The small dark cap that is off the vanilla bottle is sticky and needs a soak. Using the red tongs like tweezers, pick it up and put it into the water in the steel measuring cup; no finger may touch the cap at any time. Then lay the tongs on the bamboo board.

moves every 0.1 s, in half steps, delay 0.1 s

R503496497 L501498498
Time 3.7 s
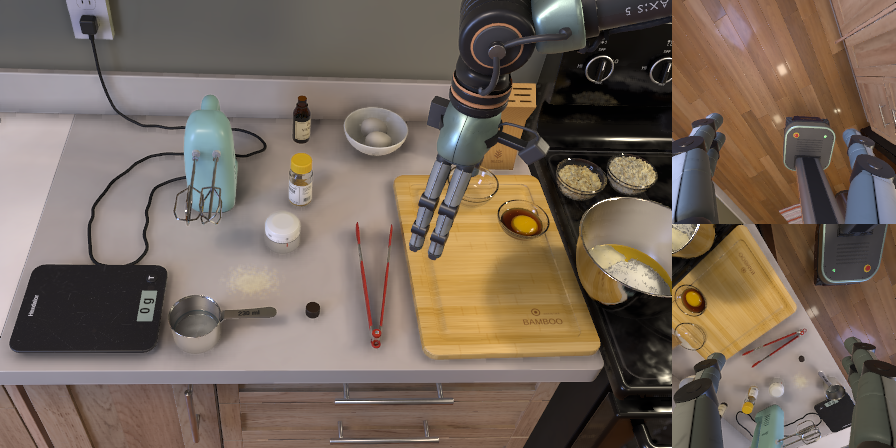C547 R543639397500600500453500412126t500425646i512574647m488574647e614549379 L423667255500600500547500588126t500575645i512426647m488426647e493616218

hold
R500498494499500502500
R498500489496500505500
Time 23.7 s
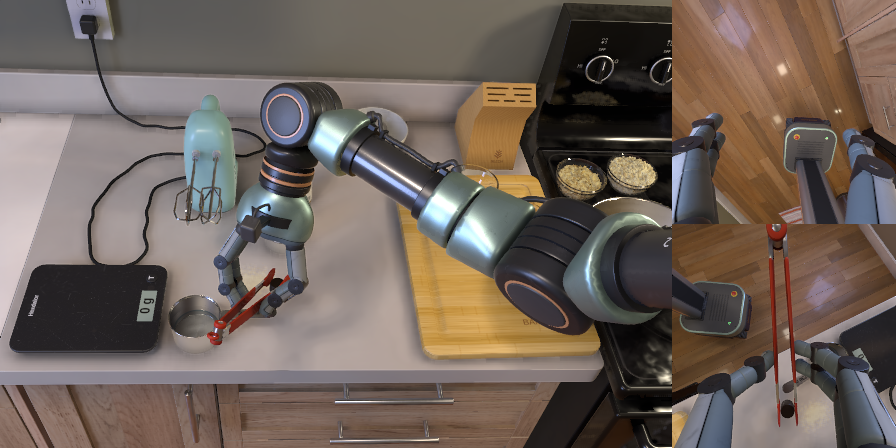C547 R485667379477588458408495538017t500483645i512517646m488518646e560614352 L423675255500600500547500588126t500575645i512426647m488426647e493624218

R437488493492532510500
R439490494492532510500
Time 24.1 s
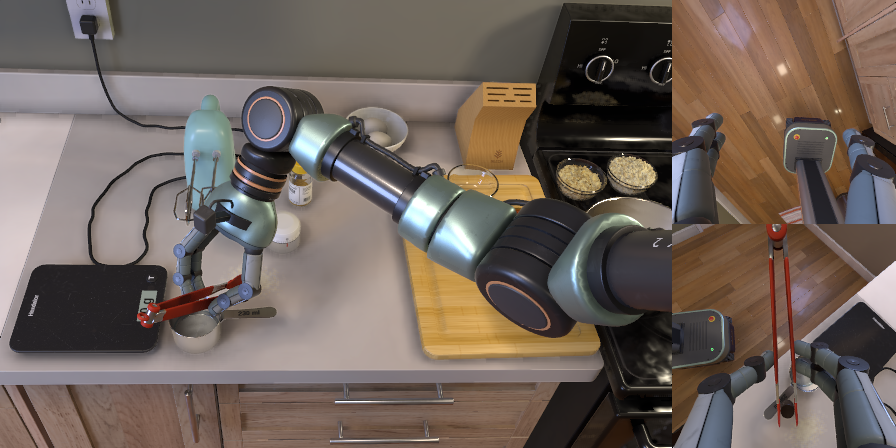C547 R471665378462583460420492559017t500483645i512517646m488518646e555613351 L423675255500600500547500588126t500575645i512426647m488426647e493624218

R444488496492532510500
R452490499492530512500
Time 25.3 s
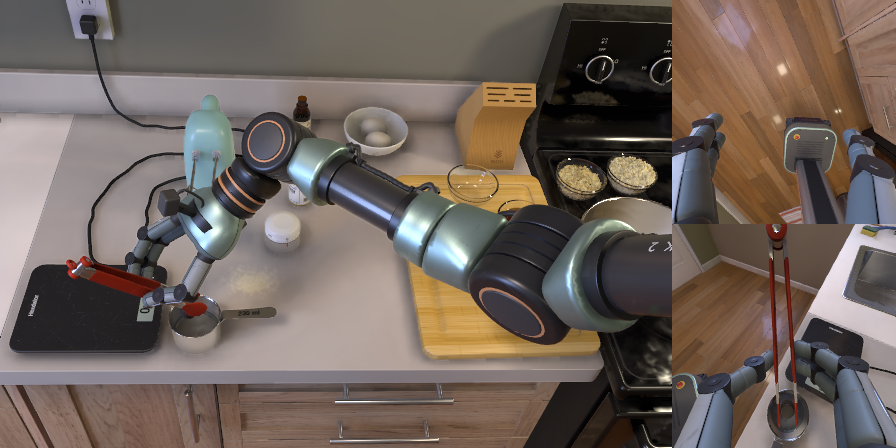C547 R455665381434567465447492585017t500483645i512517646m488518646e554614349 L423675255500600500547500588126t500575645i512426647m488426647e493624218

R510530508503500499500
R507538504
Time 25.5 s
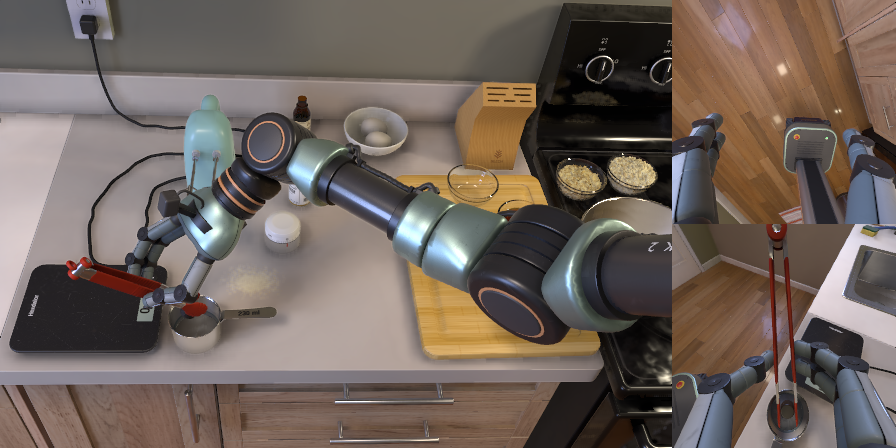C547 R455666381434567465447492585017t500483645i512517646m488518646e554613350 L423675255500600500547500588126t500575645i512426647m488426647e493624218

R504540499
R501534498
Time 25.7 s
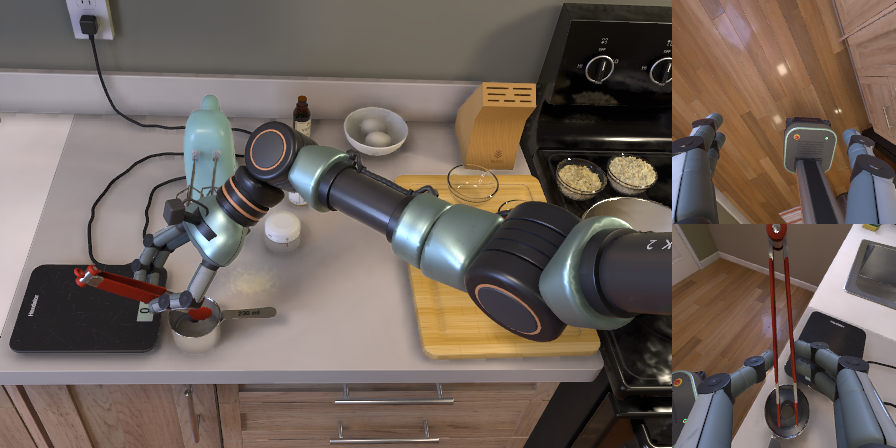C547 R456670382435567466447491585017t500483645i512517646m488518646e552613350 L423675255500600500547500588126t500575645i512426647m488426647e493624218

R501524498
R501510496i500492497
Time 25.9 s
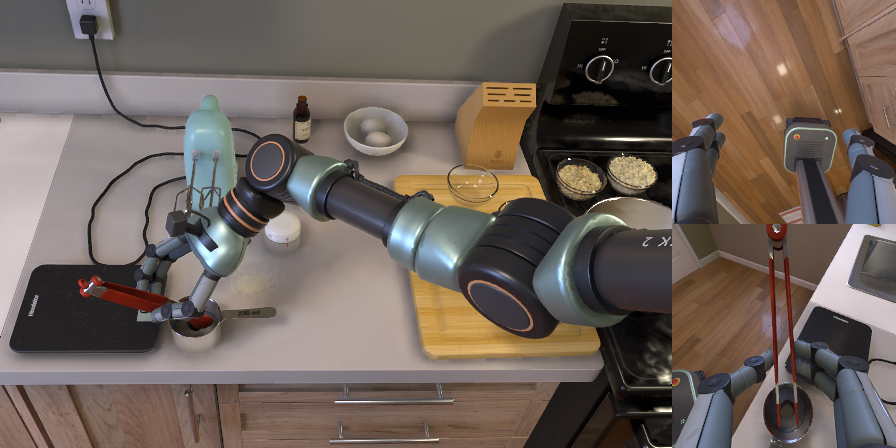C547 R456675382434567466447492585017t500483645i512517646m488518646e550612350 L423675255500600500547500588126t500575645i512426647m488426647e493624218

hold
hold
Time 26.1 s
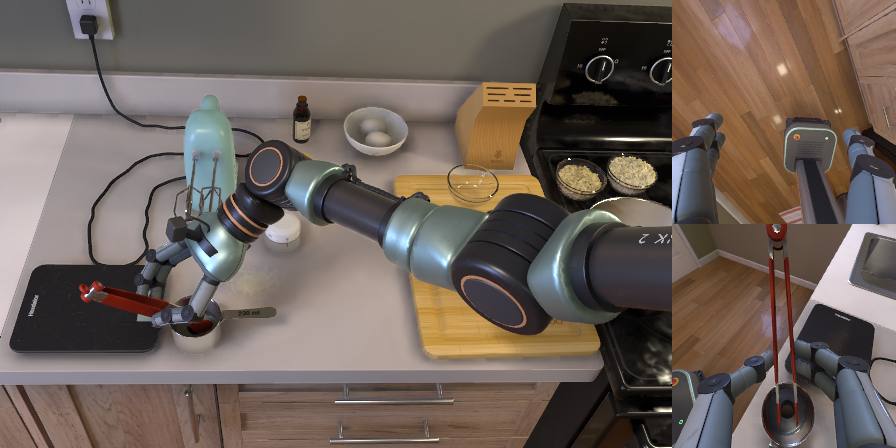C547 R456676382434567466447491585017t500483645i512517646m488518646e549611350 L423675255500600500547500588126t500575645i512426647m488426647e493624218

hold
R503498499
